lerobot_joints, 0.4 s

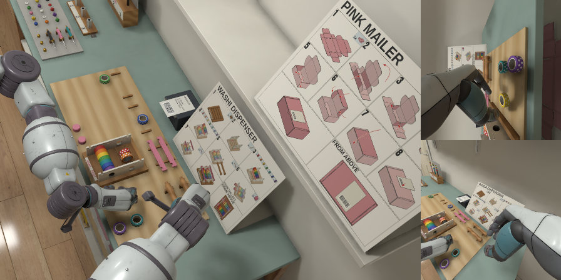R joints 110 68 -86 95 104 -53 5, 755 -346 294, -12 29 -95, 92 40 0, 26, tips 21 35 153, 30 81 155, 6 81 155. L joints 88 11 -97 100 7 -98 41, 686 -109 64, 42 62 -66, -83 55 -1, 27, tips 21 -25 153, 22 -91 154, 9 -54 93. Torso joints 476. Base. Camera 403 -839 1388, 39 48 -79, 88 -45 16
{"right_j1.pos": 110.2, "right_j2.pos": 67.9, "right_j3.pos": -86.2, "right_j4.pos": 94.9, "right_j5.pos": 104.5, "right_j6.pos": -52.8, "right_j7.pos": 4.5, "right_grip.pos": 22, "right_thumb_x.pos": 21.1, "right_thumb_y.pos": 34.5, "right_thumb_z.pos": 153.2, "right_index_x.pos": 30.1, "right_index_y.pos": 80.9, "right_index_z.pos": 154.8, "right_middle_x.pos": 5.6, "right_middle_y.pos": 81.4, "right_middle_z.pos": 154.6, "left_j1.pos": 88.3, "left_j2.pos": 11.0, "left_j3.pos": -97.3, "left_j4.pos": 100.1, "left_j5.pos": 6.7, "left_j6.pos": -97.6, "left_j7.pos": 41.3, "left_grip.pos": 23, "left_thumb_x.pos": 21.0, "left_thumb_y.pos": -24.7, "left_thumb_z.pos": 153.0, "left_index_x.pos": 21.9, "left_index_y.pos": -91.4, "left_index_z.pos": 154.4, "left_middle_x.pos": 8.8, "left_middle_y.pos": -53.8, "left_middle_z.pos": 93.0, "t1.pos": 476.5, "forward.pos": 0.0, "left.pos": 0.0, "turn_left.pos": 0.0}

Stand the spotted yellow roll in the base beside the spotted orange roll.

{"right_j1.pos": 110.2, "right_j2.pos": 68.0, "right_j3.pos": -86.2, "right_j4.pos": 94.9, "right_j5.pos": 104.5, "right_j6.pos": -52.8, "right_j7.pos": 4.5, "right_grip.pos": 22, "right_thumb_x.pos": 21.0, "right_thumb_y.pos": 34.7, "right_thumb_z.pos": 153.2, "right_index_x.pos": 30.1, "right_index_y.pos": 81.4, "right_index_z.pos": 154.6, "right_middle_x.pos": 5.6, "right_middle_y.pos": 81.5, "right_middle_z.pos": 154.6, "left_j1.pos": 88.1, "left_j2.pos": 10.6, "left_j3.pos": -98.3, "left_j4.pos": 99.5, "left_j5.pos": 5.9, "left_j6.pos": -97.4, "left_j7.pos": 40.7, "left_grip.pos": 23, "left_thumb_x.pos": 21.2, "left_thumb_y.pos": -25.4, "left_thumb_z.pos": 153.0, "left_index_x.pos": 21.3, "left_index_y.pos": -91.7, "left_index_z.pos": 154.3, "left_middle_x.pos": 8.7, "left_middle_y.pos": -53.9, "left_middle_z.pos": 93.2, "t1.pos": 476.5, "forward.pos": 0.1, "left.pos": 0.1, "turn_left.pos": 0.0}
